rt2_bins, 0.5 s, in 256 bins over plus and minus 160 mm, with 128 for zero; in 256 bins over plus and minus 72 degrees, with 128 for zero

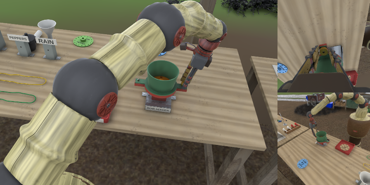R 672 -438 114, 5 19 -98, -96 29 0, 36. Camera -123 -202 829, 71 -3 -71, 2 -100 5

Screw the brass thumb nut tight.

0 130 128 128 128 128 205 205
